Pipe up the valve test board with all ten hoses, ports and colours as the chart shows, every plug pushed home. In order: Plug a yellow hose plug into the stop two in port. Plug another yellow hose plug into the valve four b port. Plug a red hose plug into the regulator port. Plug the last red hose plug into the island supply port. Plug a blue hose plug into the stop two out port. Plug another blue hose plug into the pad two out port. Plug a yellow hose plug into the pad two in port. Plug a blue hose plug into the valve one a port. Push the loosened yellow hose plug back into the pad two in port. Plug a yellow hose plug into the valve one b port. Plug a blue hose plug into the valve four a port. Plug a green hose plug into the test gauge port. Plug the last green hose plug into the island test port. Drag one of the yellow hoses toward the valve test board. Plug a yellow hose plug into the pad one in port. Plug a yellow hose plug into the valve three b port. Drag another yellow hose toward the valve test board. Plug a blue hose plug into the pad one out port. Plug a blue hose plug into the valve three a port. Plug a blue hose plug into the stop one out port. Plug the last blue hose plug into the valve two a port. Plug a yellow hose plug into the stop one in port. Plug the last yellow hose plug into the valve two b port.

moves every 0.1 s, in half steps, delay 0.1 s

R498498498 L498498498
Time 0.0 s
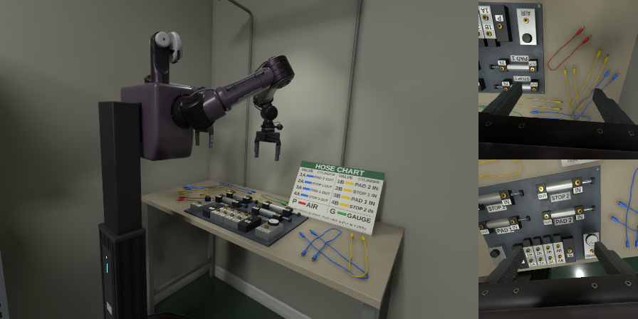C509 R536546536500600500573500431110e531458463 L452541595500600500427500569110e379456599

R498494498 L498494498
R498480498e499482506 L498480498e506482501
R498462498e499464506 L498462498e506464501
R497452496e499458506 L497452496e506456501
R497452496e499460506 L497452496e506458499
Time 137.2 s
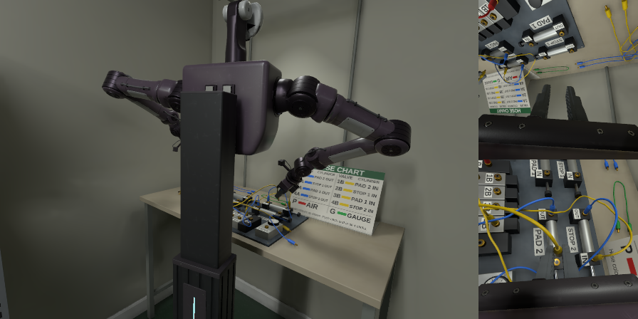C509 R551589526465576554569482570012e618509431 L459554578566571525466499594023e375470503

R514530499486526525500
R508540499494514513500
R504538497
R501530496500500500500e496510511
R500520498
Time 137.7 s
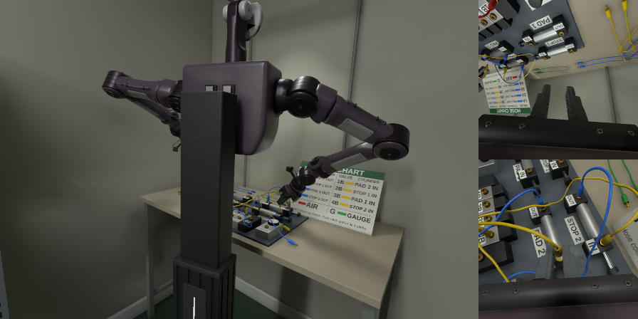C509 R554598526462575554581500558012e617512430 L459554578566571525466499594023e375470503

R500508500
hold
R501500496
hold
hold
hold
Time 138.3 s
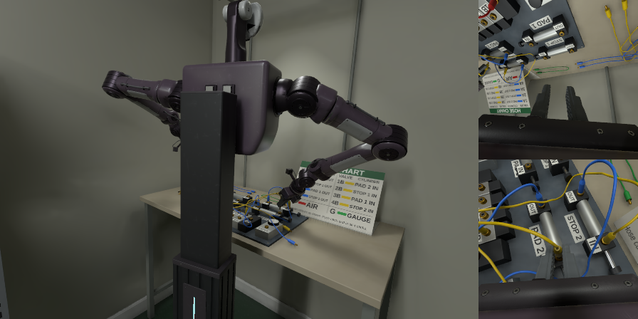C509 R554600526462575554581500558012e617513432 L459554578566571525466499594023e375470503

R500504498
R500508498
R500510498
R500508498
R500508498
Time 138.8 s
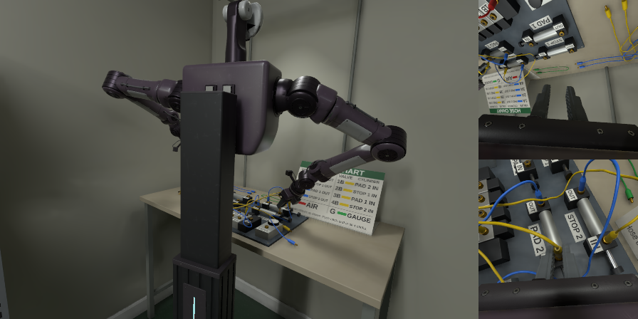C509 R554602526462575554581500558012e616514432 L459554578566571525466499594023e375470503

R502510498
R502510498
R500512498
R500514498
R500516498
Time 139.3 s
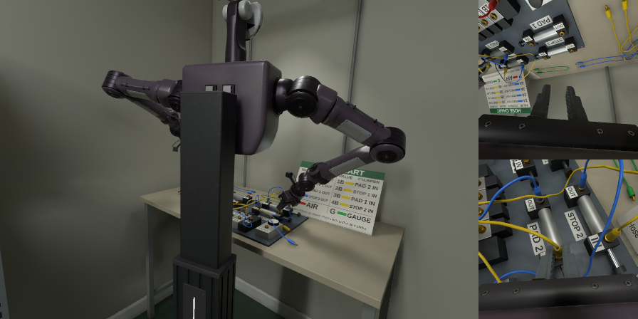C509 R554604526462575554581500558012e616515432 L459554578566571525466499594023e375470503

R500516498
R500520498
R500522498
R500526498
R500524498
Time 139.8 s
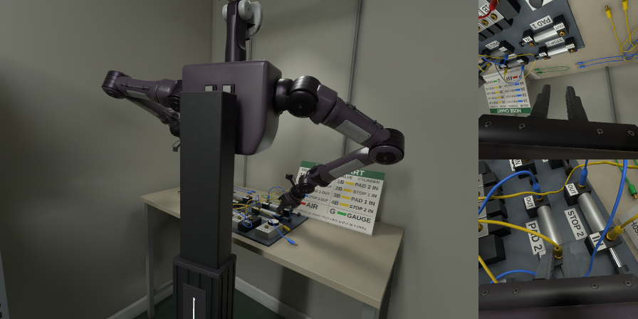C509 R554606526462574555581499558012e615516433 L459554577566571525466499594023e375470503

R500500500
hold
hold
hold
hold
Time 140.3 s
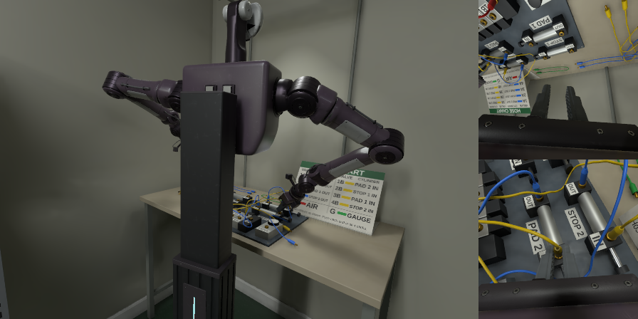C509 R554606526462575553581500558012e615516433 L459554578566571525466499594023e375470503

hold
R500500498500500500512
hold
hold
hold
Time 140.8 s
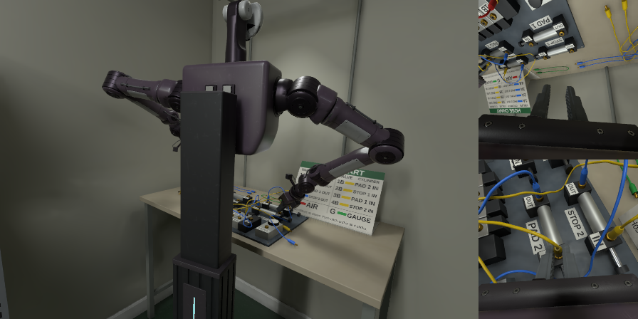C509 R554606526462575554581500558014e615516433 L459554578566571525466499594023e375470503

R500500498
hold
R501496496
R504488491
R511474484
R514456479
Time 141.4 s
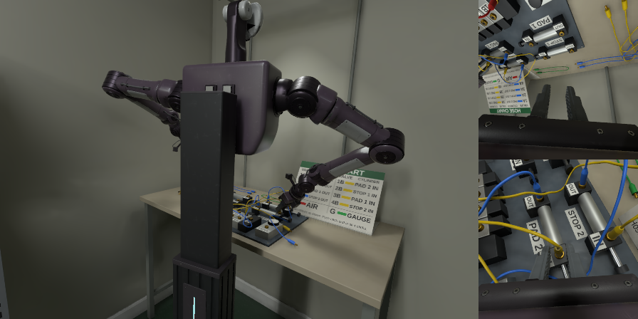C509 R554605526462575554581500558024e616515432 L459554578566571525466499594023e375470503

R514440477500500498506
R512428477497500496500
R506436477492494487500
R501460471483488475500
R495486464475484464500
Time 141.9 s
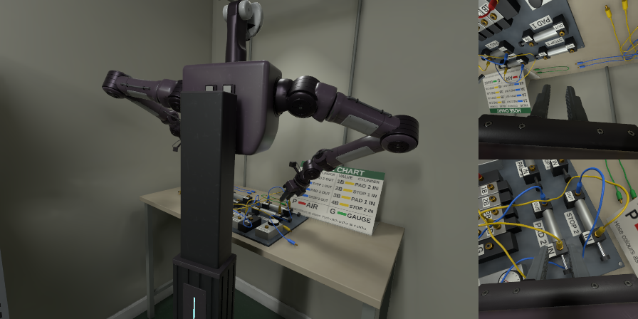C509 R557589520465579551580498559030e619505425 L459554578566571525466499594023e375470503

R494502458470480457500
R496508456467478455500e490526599 L500500498
R496508454463476456500e480524626
R496506456462476460500e471510640
R497504462465476464500e465484643
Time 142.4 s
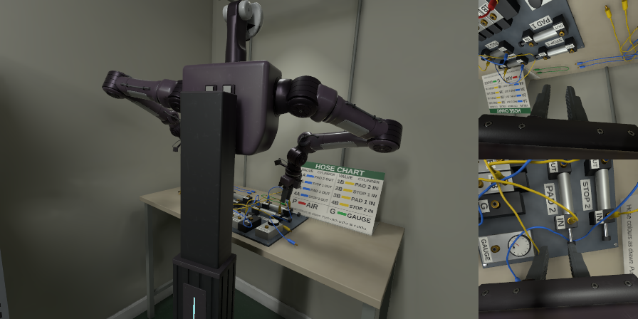C509 R556589509491597522565489575030e618509446 L459554578566571525466499594023e375470503

R497502464468478467500e462442647
R499502464468482471500e453420641
R504500467469484475500e442426618
R504500479479490484500e455452575
R504498489490496492500e472476538
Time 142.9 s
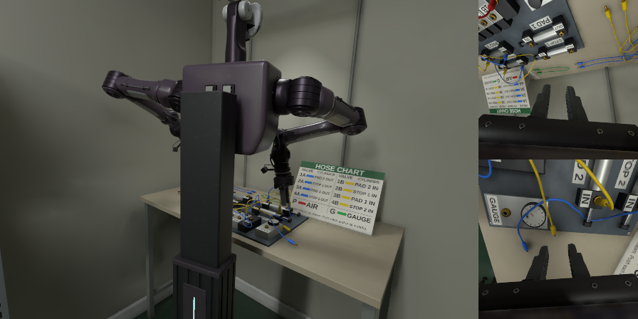C509 R555589500518598493547498588030e606495481 L459554578566571525466499594023e375470503

Re488490514
hold
hold
hold
R498500498
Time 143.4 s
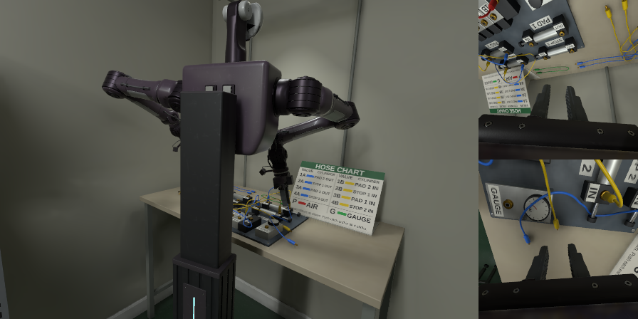C509 R556589499522597489545500589030e603492486 L459554578566571525466499594023e375470503

hold
R499500496
R499502496
hold
hold
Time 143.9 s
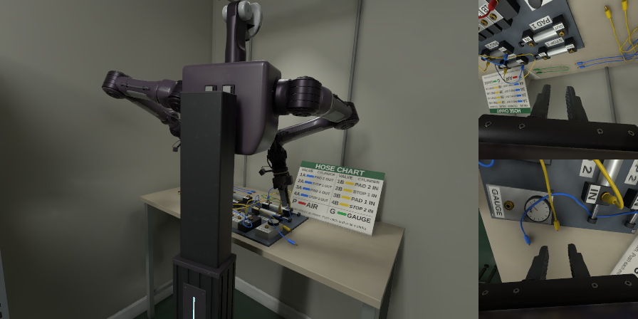C509 R555589499522597489545500589030e603492486 L459554578566571525466499594023e375470503

hold
R503510495500492498496e488492512
R507526495499484494500e480488524
R511544494499476492500e464490535
R513556492498468490500e456504537
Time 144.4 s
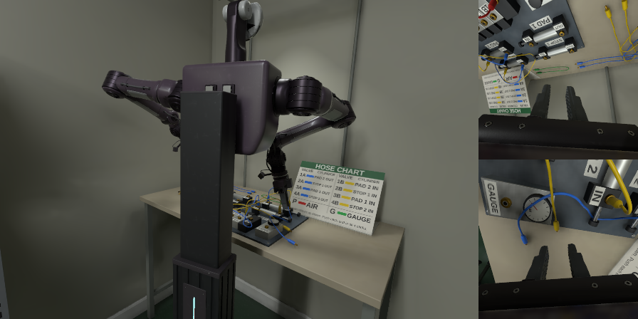C509 R556594498525596490538499593029e601491488 L459554578566571525466499594023e375470503

R513558492498468488500e459522530
R510558490496472489500
R509550492497482492500
R505540495500490498500
R502532498
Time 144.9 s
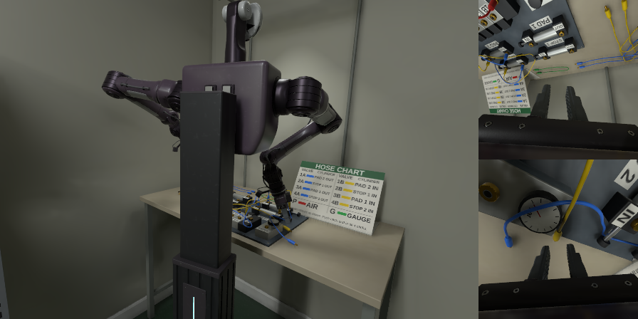C509 R559609497536593495514500599026e591497495 L459554578566571525466499594023e375470503

R500528498e497524494
R502520498e497520494
R501514496e497514496
R500510498
R500508498
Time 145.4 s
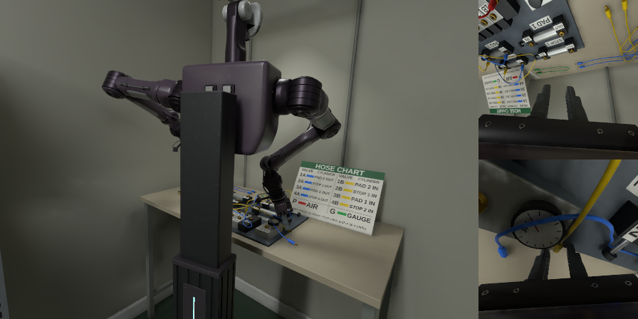C509 R559615497536593495513500599026e590502494 L459554578566571525466499594023e375470503

R502506498
hold
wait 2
R500500498
R500500498500500500474
hold
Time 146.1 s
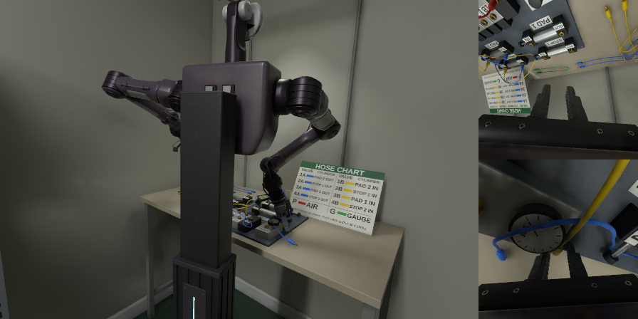C509 R559617497535593495513500599026e589503494 L459554578566571525466499594023e375470503

hold
hold
hold
hold
R502498498
R502490498
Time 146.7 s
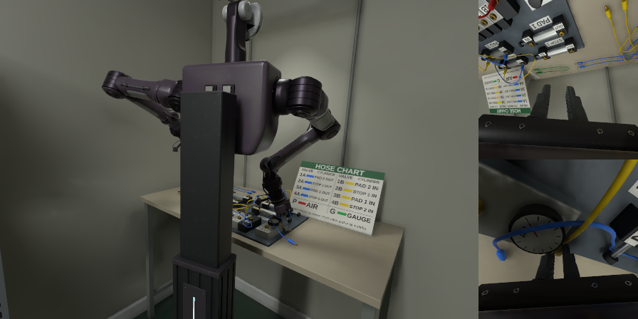C509 R559617497535593495513500599012e589503494 L459554578566571525466499594023e375470503

R503478495
R503462495
R504448497
R502440500
R496436501501500504500e507444507
